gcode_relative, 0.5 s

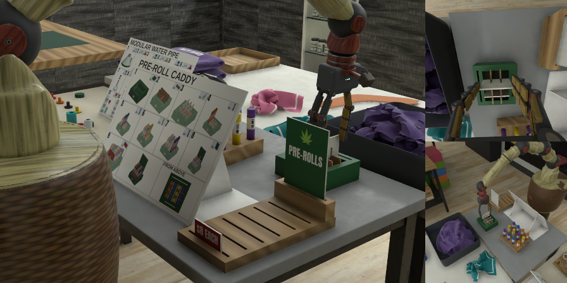R 750 82 114, -2 9 -100, -98 -22 0, 81. Base. Camera -61 -1024 598, 39 85 -35, 91 -42 0

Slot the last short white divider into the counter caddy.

G91 G1 X0.0 Y0.0 Z-32.0 A0.0 B0.0 C0.0 S71.2
